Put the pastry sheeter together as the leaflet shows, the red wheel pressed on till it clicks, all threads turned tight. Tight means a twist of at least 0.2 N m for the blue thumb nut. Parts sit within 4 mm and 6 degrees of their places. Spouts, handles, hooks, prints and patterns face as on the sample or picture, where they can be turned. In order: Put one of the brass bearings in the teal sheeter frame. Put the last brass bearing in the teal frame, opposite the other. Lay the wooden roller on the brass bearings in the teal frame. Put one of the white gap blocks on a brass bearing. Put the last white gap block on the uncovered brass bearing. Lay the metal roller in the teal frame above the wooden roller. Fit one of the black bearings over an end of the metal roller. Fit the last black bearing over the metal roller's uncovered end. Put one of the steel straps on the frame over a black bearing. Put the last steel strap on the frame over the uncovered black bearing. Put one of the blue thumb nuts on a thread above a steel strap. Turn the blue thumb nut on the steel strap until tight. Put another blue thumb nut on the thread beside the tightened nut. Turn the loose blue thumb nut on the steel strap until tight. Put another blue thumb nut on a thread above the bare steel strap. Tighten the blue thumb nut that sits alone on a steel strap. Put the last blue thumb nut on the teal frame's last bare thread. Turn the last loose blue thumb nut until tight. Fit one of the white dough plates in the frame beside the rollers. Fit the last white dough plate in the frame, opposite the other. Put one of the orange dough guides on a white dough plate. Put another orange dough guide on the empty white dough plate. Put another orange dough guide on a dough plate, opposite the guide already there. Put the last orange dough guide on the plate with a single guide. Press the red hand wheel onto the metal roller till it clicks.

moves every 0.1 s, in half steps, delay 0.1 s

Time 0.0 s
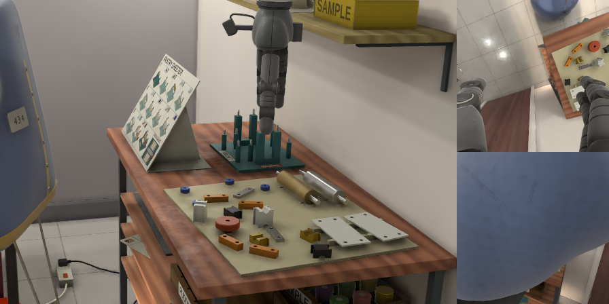C518 R521580566500600500509499600152t500408677i515590678m485590678e433480497

R498498503
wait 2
Re506498494
Re507494493
Re510492492
R497500501e511492490
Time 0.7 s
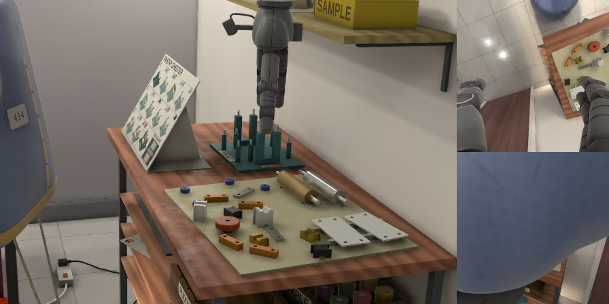C518 R521580566500600501509499600152t500408677i515590678m485590678e434479497

Re512488489
Re515486488
Re515486488
Re516484489
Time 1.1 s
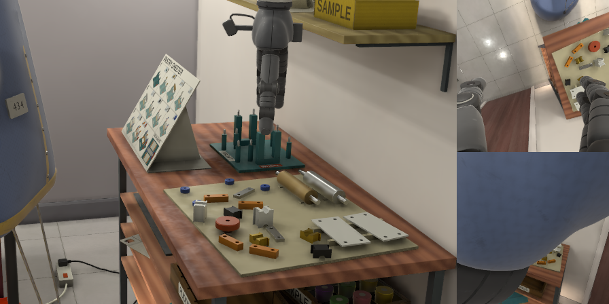C518 R521580565500600500509500600152t500408677i515590678m485590678e436476495

R498498503e516482489
Re518480487
Re518482487
Re518482487
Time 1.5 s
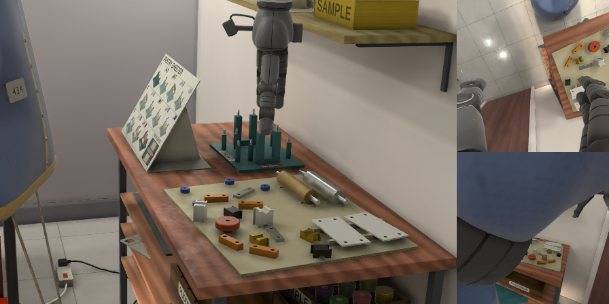C518 R521580566500600500509500600152t500408677i515590678m485590678e439471494

Re518482487
Re518482487
Re516482489
Re516482489
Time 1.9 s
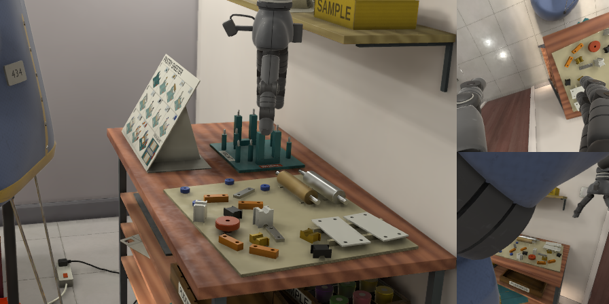C518 R521580565500600500509500600152t500408677i515590678m485590678e442466492

R496496502e518482490
Re518482490
Re517482492
Re519482493
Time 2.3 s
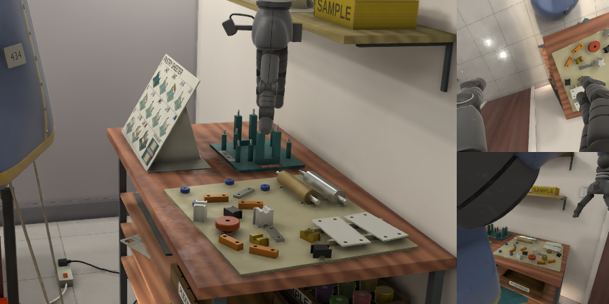C518 R521580565500600500509500600152t500408677i515590678m485590678e446461491

Re519482493
Re519482493
Re519482493
R498496503e516484494
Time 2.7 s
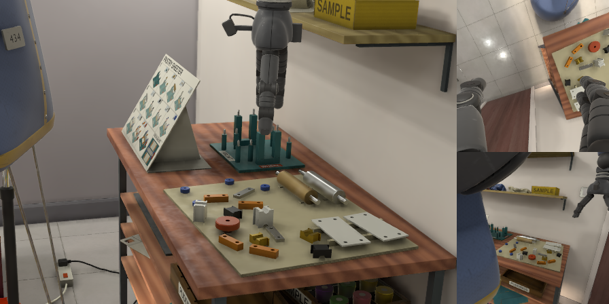C518 R521580565500600500509500600152t500408677i515590678m485590678e449456490

Re513488494
Re510492495
hold
Re505498496
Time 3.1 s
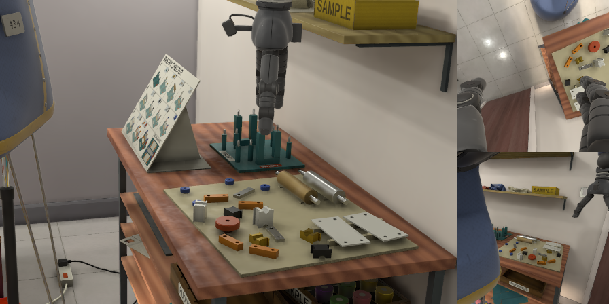C518 R521580566500600500509500600152t500408677i515590678m485590678e452453489

hold
R498494503
hold
hold
hold
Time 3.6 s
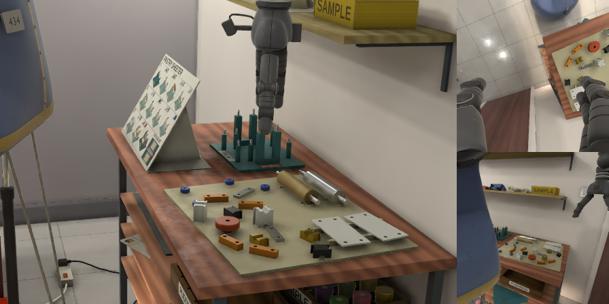C518 R521580566500600500509499600152t500408677i515590678m485590678e453452489

hold
Re505502496
hold
Re508498495
Re509496496
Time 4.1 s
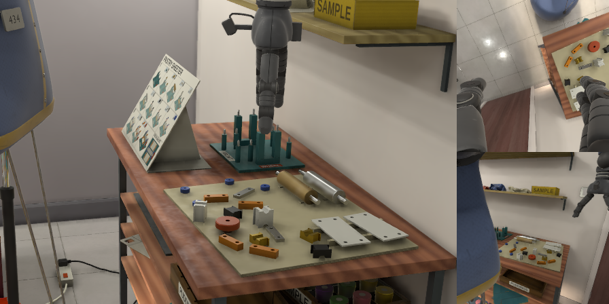C518 R521580566500600500509499600152t500408677i515590678m485590678e453451489

R498498503e512492496
Re512492496
Re512490496
R497498501e515490495
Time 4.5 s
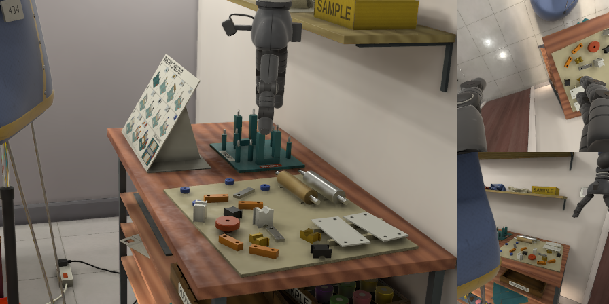C518 R521580566500600501509499600152t500408677i515590678m485590678e455449489

Re518488495
Re518486495
Re518486497
Re518486497
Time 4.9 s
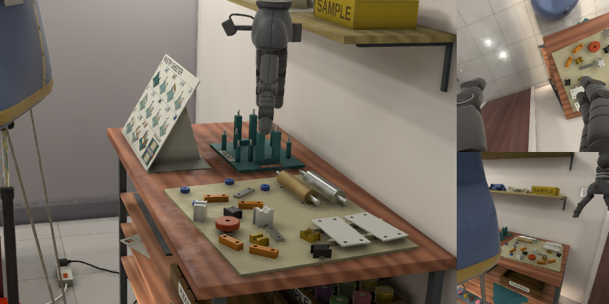C518 R521580565500600500509500600152t500408677i515590678m485590678e459445489

Re519486496
Re519486496
Re519486496
Re518486497
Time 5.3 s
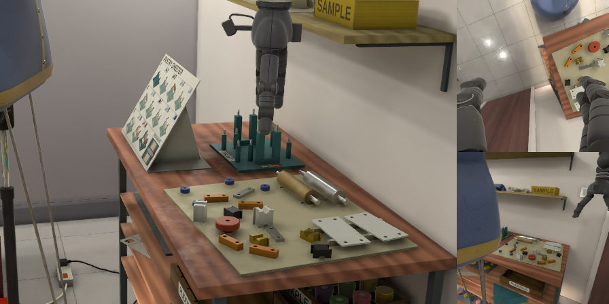C518 R521580565500600500509500600152t500408677i515590678m485590678e463441489

Re518486497
Re518486497
Re518486497
R496496502e518488497
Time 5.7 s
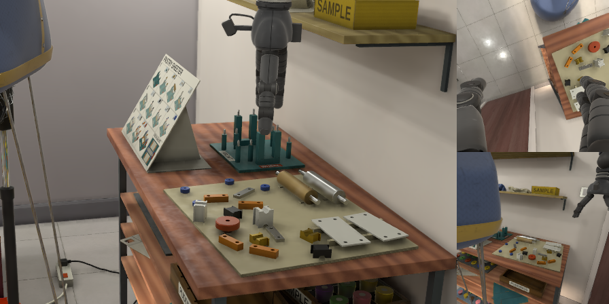C518 R521581565500600500509500600152t500408677i515590678m485590678e467437490

Re518488497
Re519486500
Re517486499
Re514490500
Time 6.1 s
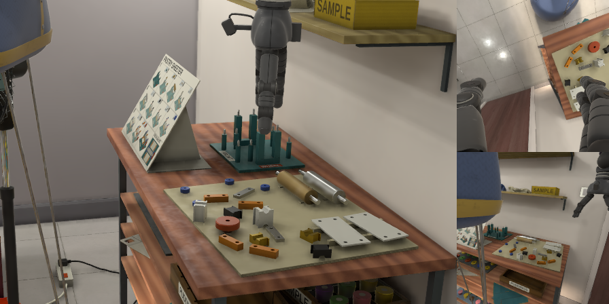C518 R521580565500600500509500600152t500408677i515590678m485590678e471433490

Re511494498
R498496503e509496496
Re508496498
Re506496499
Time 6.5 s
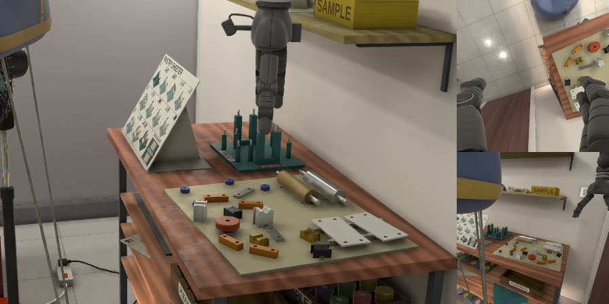C518 R521580565500600500509500600152t500408677i515590678m485590678e473431490

Re504498498
R496494502
hold
hold
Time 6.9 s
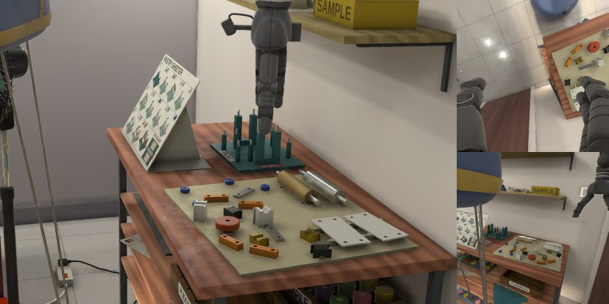C518 R521580565500600500509499600152t500408677i515590678m485590678e474429491

R498496503
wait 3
B500500502
B498502508
B497503516
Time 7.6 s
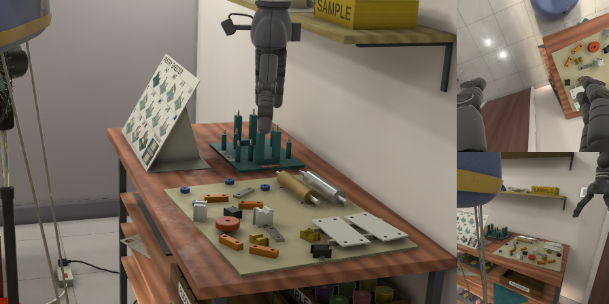C518 R521580566500600501509499600152t500408677i515590678m485590678e475429491

B495505525
B493507533
B492508540
B491509547
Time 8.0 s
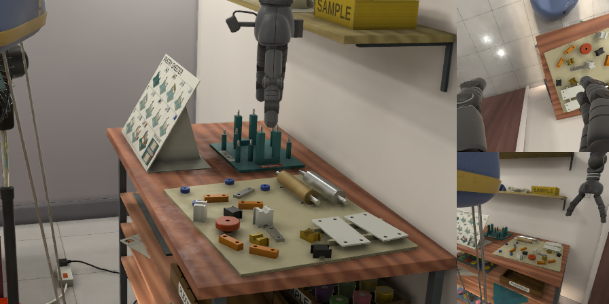C518 R523580579500600501502499600152t500408677i515590678m485590678e482429502

B489510554
B488512561
B487513567
B485514571
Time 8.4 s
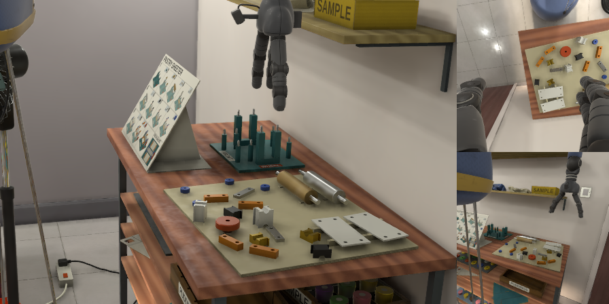C518 R525580610500600501487499599152t500408677i515590678m485590678e497429527

B484514575
B484515579
B484515581
B483516583
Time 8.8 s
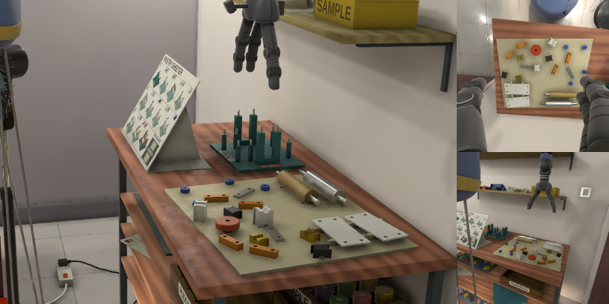C518 R519580654500600500465500594152t500408677i515590678m485590678e510429566

B482516584
B482516585
B483515583
B483516582
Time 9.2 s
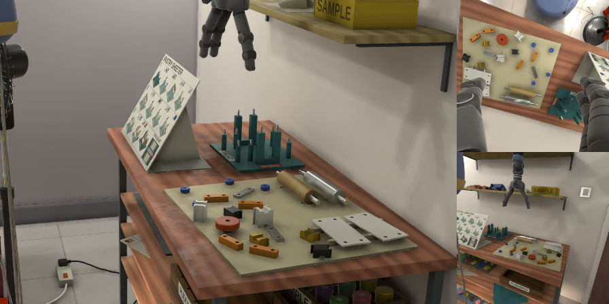C518 R501580699500600500443500582152t500408677i515590678m485590678e514429612

B484515580
B484514577
B485514572
B486513567
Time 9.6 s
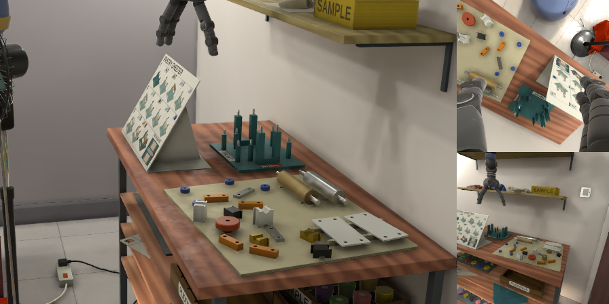C518 R474580738500600500425500566152t500408677i515590678m485590678e507429656

B488512562
B489511557
B490510549
B491508543
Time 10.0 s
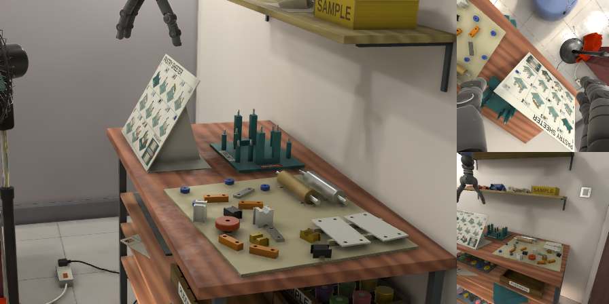C518 R446580763500600500414500551152t500408677i515590678m485590678e494429689

B493507535
B495505527
B496504519
B498502510
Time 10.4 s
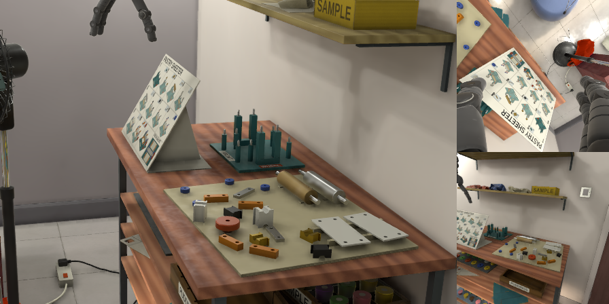C518 R429580775500600500409500541152t500408677i515590678m485590678e484429706

hold
hold
hold
hold
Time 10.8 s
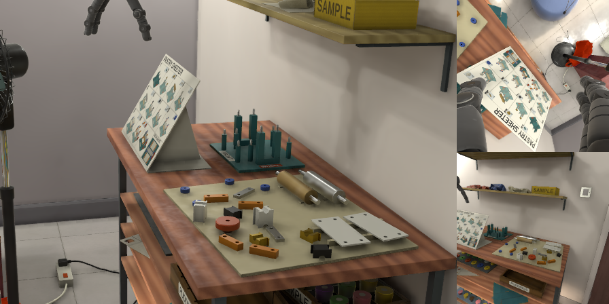C518 R426580776500600500408500540152t500408677i515590678m485590678e482429709

hold
E495500
E478502
E452505
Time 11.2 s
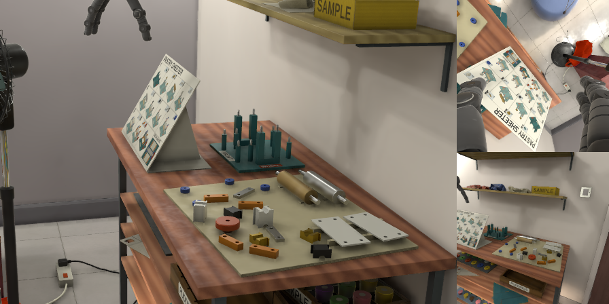C518 R426580776500600500408500540152t500408677i515590678m485590678e482429709

E420508
E390511
E366513
E348514
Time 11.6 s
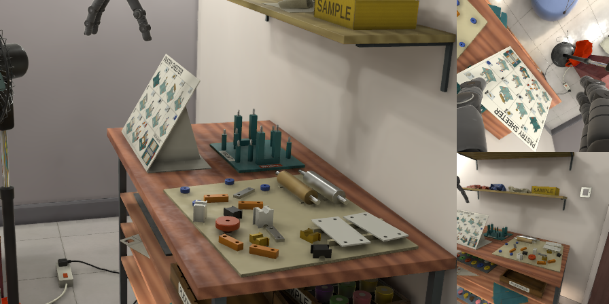C518 R426580776500600500408499540152t500408677i515590678m485590678e482429709

E339515
E338515
E346515
E362513
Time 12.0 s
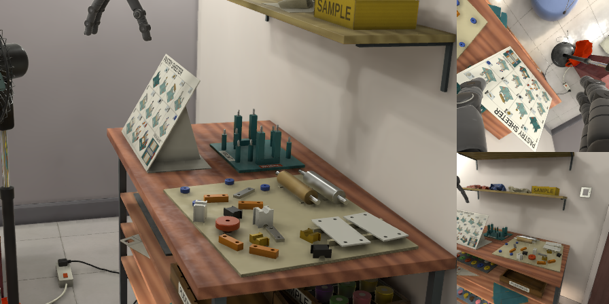C518 R426580776500600500408499540152t500408677i515590678m485590678e482429709

E385511
E415508
E449505
hold
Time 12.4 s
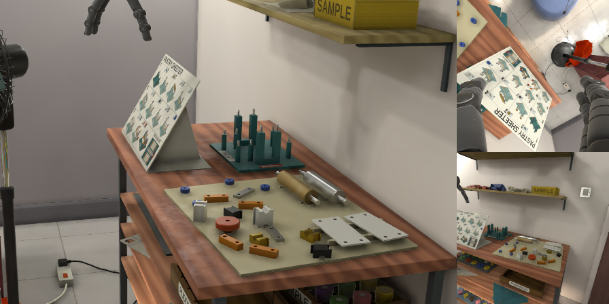C518 R426580776500600500408499540152t500408677i515590678m485590678e482429709

hold
hold
hold
hold
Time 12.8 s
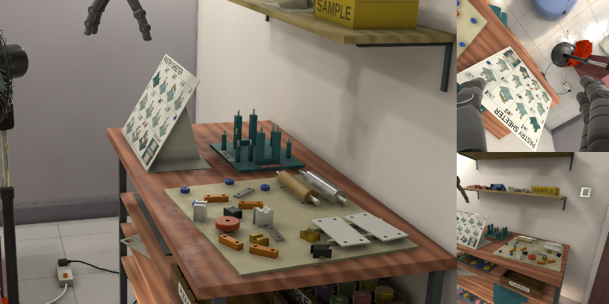C518 R426580776500600500408499540152t500408677i515590678m485590678e482429709

hold
R499504498502504500500t500503500i500497500m500497500e514520493
R500512498504508501500t500512500i500489500m500489500e526538488
R503520497506512501500i500488500m500488500e538558481
R505526495506516501500t500510499i500489499m500489499e546570475
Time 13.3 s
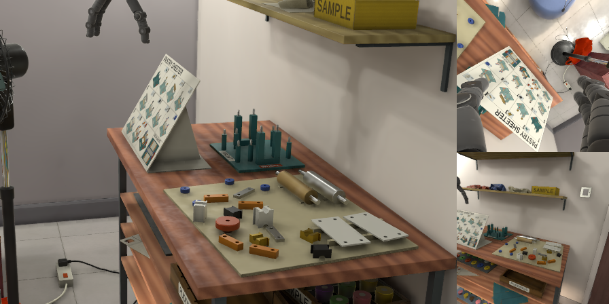C518 R426582776499600502410498543144t500416677i515583679m485583679e485433708

R505530495508518502500t500508499i500490499m500490499e547580471
R505532497508520502500t500507500i500489500m500489500e545582470
R505532495508520502500t500506500i500488500m500488500e541580469
R505532495510520502500t500506500i500488500m500488500e541580463
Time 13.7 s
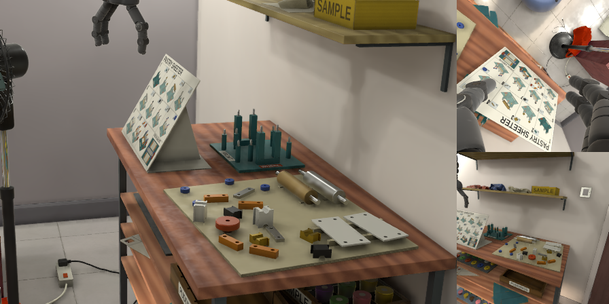C518 R428589776498600507417494555120t500426677i515569678m485569678e494448703

R505534495510520502500t500507500i500488500m500488500e537576462
R505534495510520502500t500508500i500488500m500488500e526562470
R505534497508520502500t500509500i500488500m500488500
R505534497508520502500t500509500i500488500m500488500
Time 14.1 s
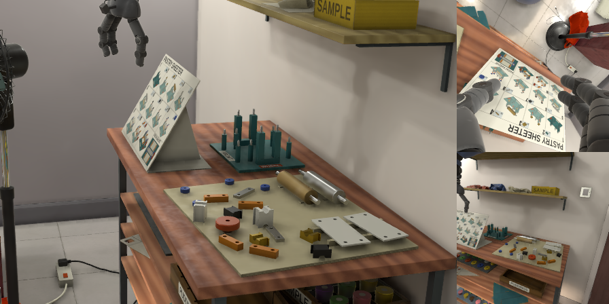C518 R430597775498599514426489566097t500435677i515554678m485554678e500462696

R505532495510520502500t500509500i500488500m500488500
R506532493510520502500t500509500i500488500m500488500
R505532495510520502500t500509500i500488500m500488500
R505532495508520502500t500511500i500488500m500488500
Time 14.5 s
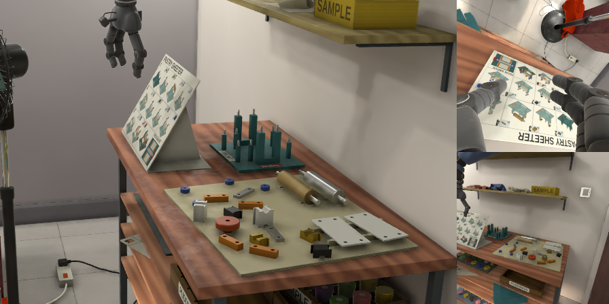C518 R432605775498598520437483576072t500446677i515540678m485540678e503469692

R505532495508520502500t500512500i500495500m500495500
R503534495508520502500t500512500i500495500m500495500e508528485
R503532495510520501500t500512500i500497500m500497500
R505532495510520501500t500508500i500499500m500499500
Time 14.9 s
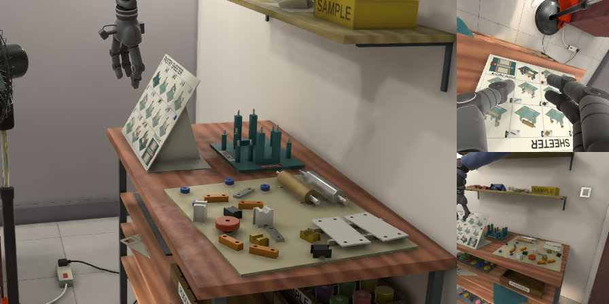C518 R434612774500597525450478584049t500460677i515532678m485532678e505476690

R505532495508522502500t500507499i500493499m500493499
R505532495508522502500t500503500i500499500m500499500
R505532495510520501500t500507498i500495499m500495499
R505534495510520501500t500515496i500490497m500490497
